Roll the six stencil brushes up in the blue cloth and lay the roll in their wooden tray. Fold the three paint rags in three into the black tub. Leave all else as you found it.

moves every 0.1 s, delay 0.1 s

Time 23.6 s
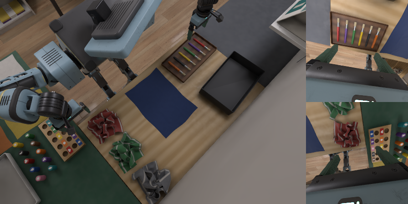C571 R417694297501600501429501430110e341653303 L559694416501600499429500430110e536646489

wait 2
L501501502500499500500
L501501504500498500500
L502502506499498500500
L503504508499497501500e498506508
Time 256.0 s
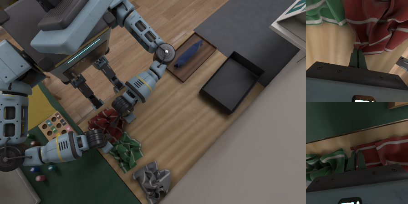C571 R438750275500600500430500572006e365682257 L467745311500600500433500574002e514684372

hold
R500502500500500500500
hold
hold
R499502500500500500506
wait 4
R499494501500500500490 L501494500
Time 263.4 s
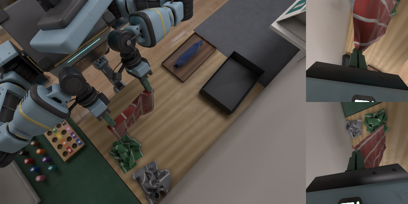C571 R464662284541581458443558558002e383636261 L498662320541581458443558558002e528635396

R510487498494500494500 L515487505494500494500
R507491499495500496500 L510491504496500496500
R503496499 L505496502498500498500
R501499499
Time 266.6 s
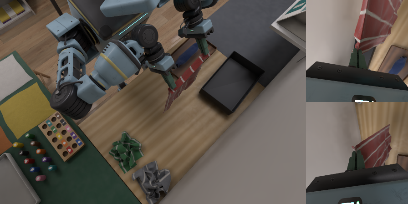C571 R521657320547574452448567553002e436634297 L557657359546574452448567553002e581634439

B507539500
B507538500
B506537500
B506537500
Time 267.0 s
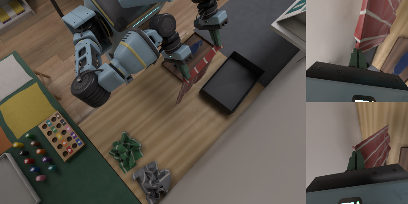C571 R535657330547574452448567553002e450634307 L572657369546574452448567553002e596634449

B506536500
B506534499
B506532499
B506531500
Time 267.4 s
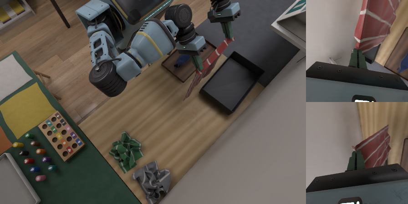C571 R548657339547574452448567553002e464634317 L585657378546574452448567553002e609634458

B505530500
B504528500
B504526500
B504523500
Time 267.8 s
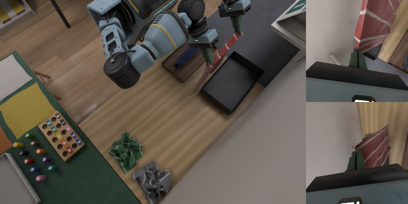C571 R559657347547574452448567553002e475634324 L595657385546574452448567553002e620634465

B504521500
B503519500
B503516500
B503513500
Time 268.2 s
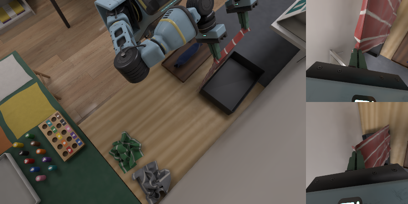C571 R566657352547574452448567553002e483634330 L603657390546574452448567553002e628634471

B502511500
B501509500
B501506500
hold
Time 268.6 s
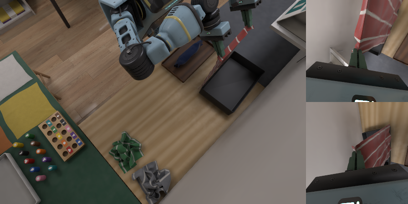C571 R570657354547574452448567553002e487634333 L607657393546574452448567553002e632634474

hold
hold
hold
hold
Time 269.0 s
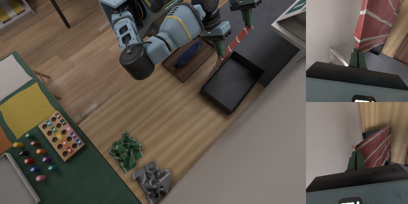C571 R570657354547574452448567553002e487634333 L607657393546574452448567553002e633634474

hold
hold
hold
hold
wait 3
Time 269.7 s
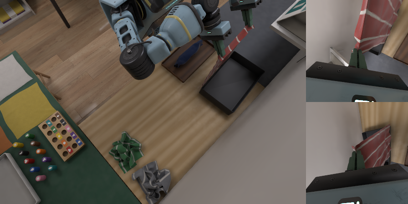C571 R570657354547574452448567553002e487634333 L607657393546574452448567553002e633634474

hold
hold
L500500500
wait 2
R505500500 L504500500500500499500
R510500500 L509500500501499498500
R515500500499499499500 L515500501501499498500
R519500500499498499500 L518500501501499498500
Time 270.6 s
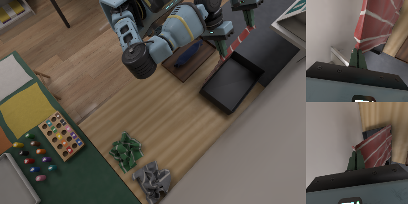C571 R572657354547574452448567553002e489634333 L609657393548574453449567553002e633634474

R520501500499498499500 L519501501501498497500
R520501500499498499500 L519501500501498496500
R520501500499497499500 L519501500502498495500
R519502499498497498500 L518502500502498495500
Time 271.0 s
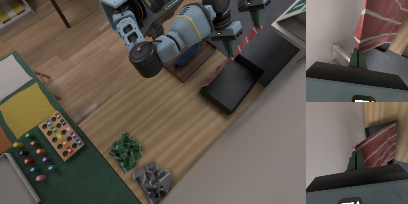C571 R582657354549573452448569550002e495635335 L618657393553572456451569553002e634635477

R514507499497498497500 L512506500500498495500
R508512500497498497500 L507512500499498495500
R503516500498499497500 L503516500499499496500
R501518499498500497500 L501519500499500497500
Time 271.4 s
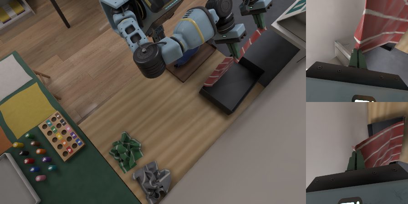C571 R587661354554569451449572546002e498637335 L623661393559568457454572552002e635637478

R500519500498500498500 L500520500498501498500
R500519500499500498500 L500519500
R500515500 L500515500499500499500e501503501
R500510500499500499500 L500510500e501502500
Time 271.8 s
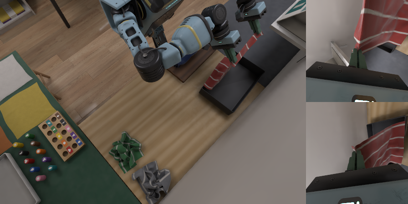C571 R588669354556566450451575545002e498642334 L623669393561566456457574551002e636641478

L499504500e501502500
hold
L500500500
R500500500
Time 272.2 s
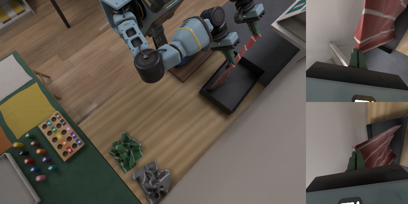C571 R588671354556565449451576544002e498643334 L623671393561565456457575551002e636642478

hold
hold
hold
hold
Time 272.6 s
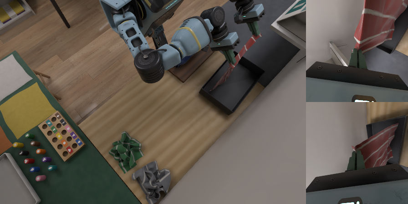C571 R588671354556566449451576544002e498643334 L623671393561565456457575551002e637642478

hold
hold
hold
hold
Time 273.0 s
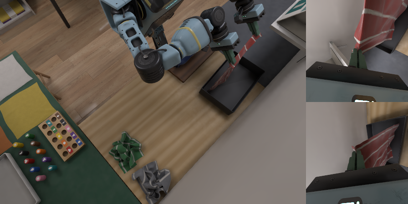C571 R588671354556566449451576544002e498643334 L623671393561565456457575551002e637642478

hold
hold
hold
hold
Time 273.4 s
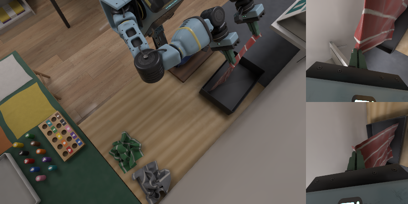C571 R588671354556566449451576544002e498643334 L623671393561565456457575551002e637642478

hold
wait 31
R502504498 L501504498499500499500
R504509497 L504508497
R507512494499500499500 L507512494
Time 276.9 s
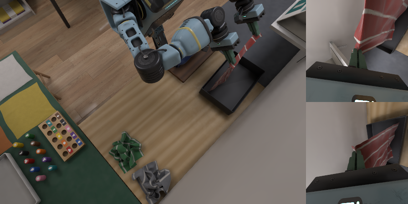C571 R588672353556566449451576544002e498643334 L623672393562565455457575550002e637642478

R510513492 L509514492499500499500
R511514491 L510514490
R511513490 L512512489
R511512490 L512512489
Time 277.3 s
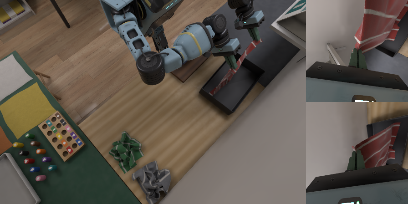C571 R592677350556565449452576543002e499647333 L627677389562564455458576550002e637646477

R511513489 L511513490
R511514490 L510513491
R510514491 L510514491
R510514491 L510515491
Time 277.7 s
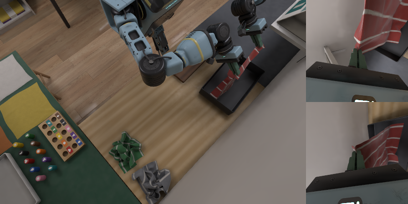C571 R597683345556565449452576543002e501651333 L632683385562564455458576550002e637650476

R510514491 L510514491
R510515491 L510514491
R510514491 L510514491e500504498
R510515491 L510515491
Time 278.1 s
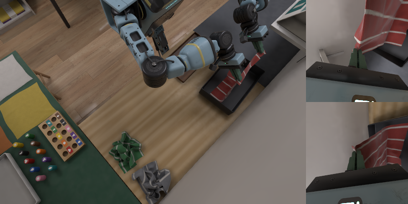C571 R601689341557565449452576543002e503655334 L637689381562564455458576550002e637653474

R510515491 L510514490
R510515491 L509515491
R510515492 L509515491
R510514492 L510515491
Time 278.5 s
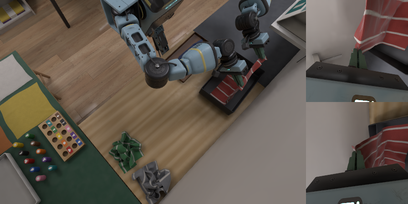C571 R606696337557565449452576543002e505659335 L641696376562564455458576550002e637656472

R509513491 L510513491
R507511493 L507511493
R505508496e502501501 L505507496
R503504498 L502503498
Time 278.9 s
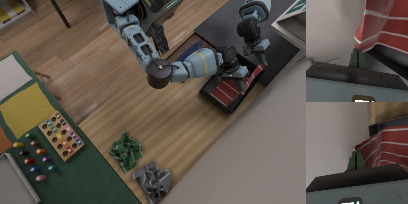C571 R609701334557565449452576543002e507662336 L645701373562564455458576550002e636660470

L500501500
L500500500
hold
hold
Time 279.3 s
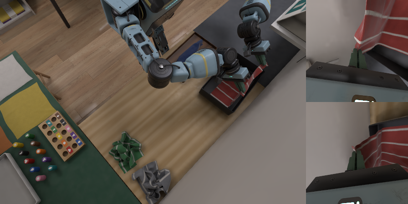C571 R610703333557564449452576543002e507662336 L646703372562564454459576550002e636660470

hold
hold
hold
hold
hold
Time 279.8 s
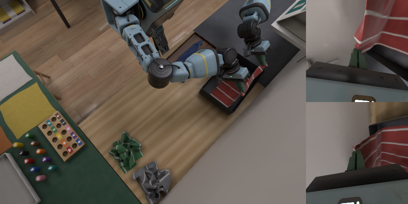C571 R610703333557564449452576543002e507662336 L646703372562564455458576550002e636660470

hold
hold
hold
hold
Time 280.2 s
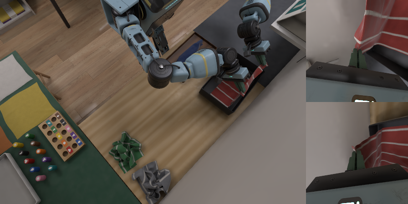C571 R610703333557564449452576543002e507662336 L646703372562564455458576550002e636660470

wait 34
R497501503 L497502503
R493503506500500501500 L493504506501500501500
R490507509501500502500 L490506509501500502500
R488509511502500502500 L488509511502500502500
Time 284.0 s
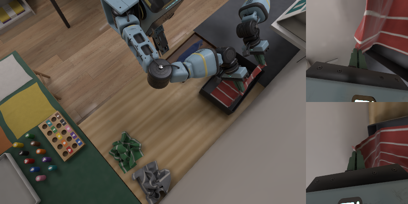C571 R609703334556565449452576543002e507662336 L644704374562564455458576550002e637661470

R488512511502500502500 L488512511502500502500e501501503
R489514510502500502500 L489513510502500503500
R489515510503500503500 L489514510503499503500
R489515510504500504500 L489515510504499504500
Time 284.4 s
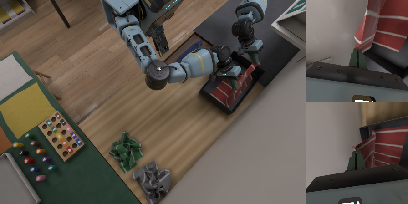C571 R604708339554568451450573546002e505664335 L639708378560568457455573552002e637662472

R489514510504500505500 L489514510504499504500
R489515510504500505500 L489514510505499505500
R489515510504500505500 L489515510505499505500
R489515510505500505500 L489515510505500505500
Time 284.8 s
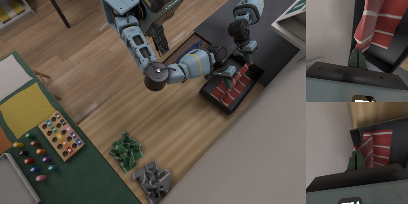C571 R599715343550574455445567550002e504666334 L634715383556574462450566556002e637664472

R489515510505500506500 L489515510505500505500
R489515510505500506500 L489515510505499506500
R489516510505500506500 L488515510505499506500
R489515509505500506500 L489514510505499506500
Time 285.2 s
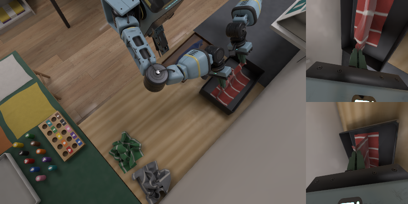C571 R594722348543581461440558554002e503668334 L630722387550581468444558560002e637667472

R492512507504500505500 L491512508504499505500
R495508505503500503500 L495509505503499503500
R497504503 L497504502e500498499
L499501501
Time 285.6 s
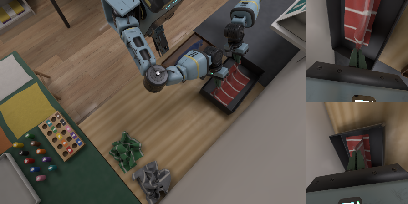C571 R591727351537586466436551558002e503670334 L626727390544586474440550562002e637669472

hold
hold
hold
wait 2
R500503500501500501500 L500503500498500503500
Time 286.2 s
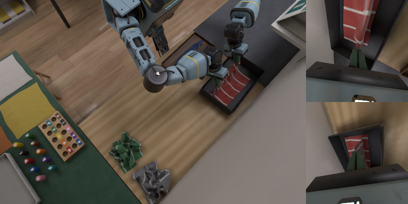C571 R590727351537586466436550558002e503670334 L626727391544586474440550562002e637668472

R501507499502500502500 L501507500497500506500
R503509498502500503500e504500502 L503508498496500508500
R505508496503500503500 L506507495497500508500
R509505493503499502500 L509506492499500506500
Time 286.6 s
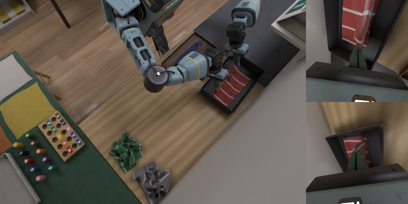C571 R590729351535588468435548559002e504671335 L626729391539588472437548561002e638670475

R511504490502500502500 L510504490501500504500
R511503489502500502500 L511503489502500502500
R511504490502500502500 L512504489502500502500
R510506491502500502500 L511506490502500502500
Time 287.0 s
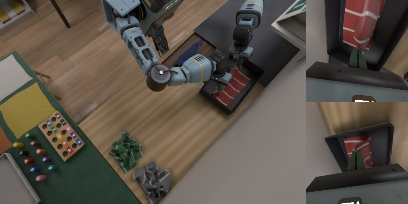C571 R595731347532590471433543561002e507671336 L631732386532590471433543561002e637671474

R510509491502500503500 L510508491502500502500
R510510492502500503500 L509510492502500502500
R508511492502500502500 L508511492501500502500
R507513493502500502500 L507512493501500502500
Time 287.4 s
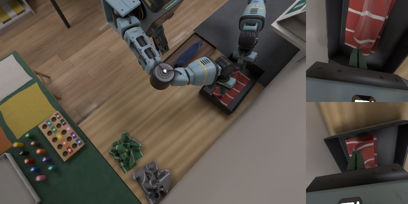C571 R599734343529592474432539562002e511673339 L635734383529592474432539562002e636673470

R506514494502500502500 L507513493502500502500
R506514495 L506515495
R504515496501500501500 L504515497501500501500
R502513498 L502512498
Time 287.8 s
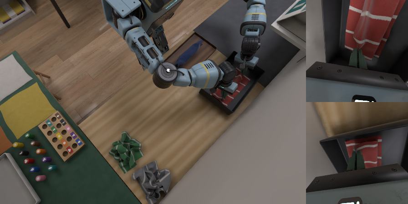C571 R603741340526594477431535563002e514676342 L638741379526594477430535563002e634676467

R502508499 L501508498e499500497
hold
R500501500
hold
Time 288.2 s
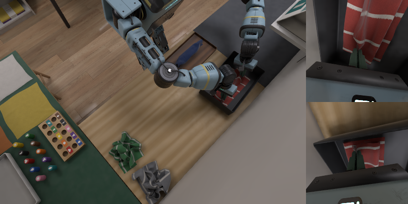C571 R604745339526594477430534563002e515678343 L639745378526594477430535563002e633677466

hold
R501500499500500501530 L502500499501500501530
R503500497 L504500497
R505500495501500501500 L505500495501500501500
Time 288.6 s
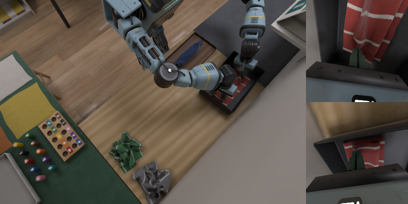C571 R604745339525594477430534563006e515678343 L639745378525594477430534563004e633677465

R505500495502500502500 L505500494501500502500
R505500496 L504500495
R504500497501500501500 L504500497501500501500
hold
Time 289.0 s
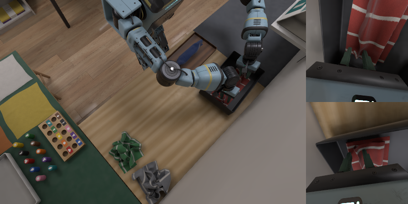C571 R606744337523595479430531564032e518678345 L641744376523595478430532564032e632677463

hold
hold
R500499500 L501499499
R504496497 L504496497
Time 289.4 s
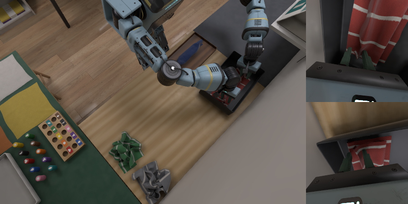C571 R606744336523595479430531564032e519678346 L642744376523595479429531564032e632677462

R507492494 L507492494
R505484495 L505484495
R501477498 L501477499
R497474502 L497474503
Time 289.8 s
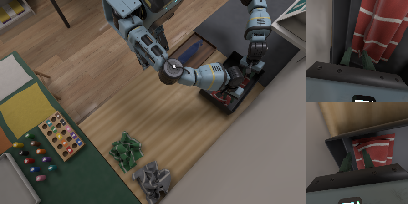C571 R608741335523595479429531564032e520677346 L644741374522595479429531564032e632675461

R494473505 L497465502
R498499502 L498498502500500500500
R500512500
L499498500
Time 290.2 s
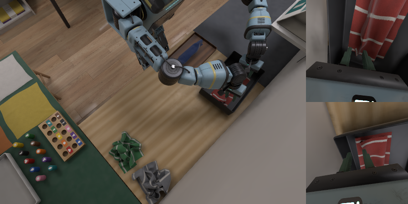C571 R608735335523595479429531564032e519673344 L642740376521596482429527565032e632675462

hold
hold
R496500503 L496499501498500498500
R492498507499500499500 L490499504497500497500
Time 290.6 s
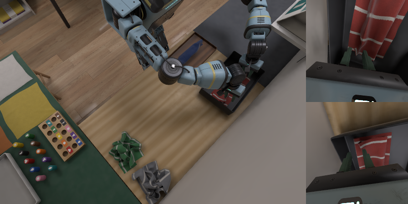C571 R608735335523595479429531564032e519674345 L642739376521596482429528565032e632675462

R488495510498500498500 L483500507496500496500
R484493511498500498500 L480497508495500496500
R482492511 L480495508496500497500
R481491511 L483493509497500497500
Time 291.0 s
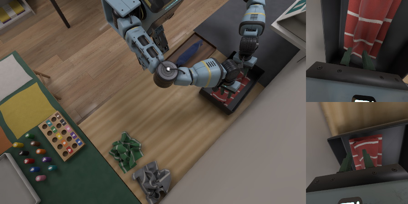C571 R603734339525594477430534563032e514673341 L635739379526593476431536563032e634675466

R481489509500500500500 L485490509
R481488508 L487486509499500499500
R481488507500500500500 L487484508499500499500
R481488508 L487485508e503490503
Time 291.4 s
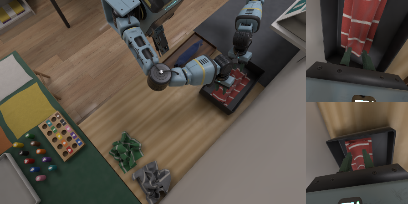C571 R593729344525594477430534563032e507670336 L628734383530592473432540562032e636673470

R480488509 L487486509
R480489509 L485488510502500501500
R481490510 L484488511503500502500
R480491511501500501500 L484488511502500503500
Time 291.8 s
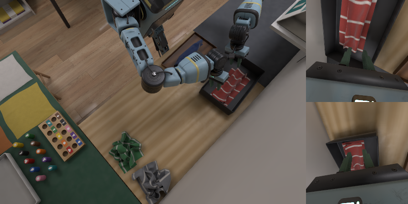C571 R585724348525594477430534563032e500668333 L622728387530592473432540562032e637670471

R480491511 L484488511502500503500
R481491510501500501500 L484489512503500502500
R481491511 L483489512503500502500
R481491511501500501500e489492496 L484490512502500502500
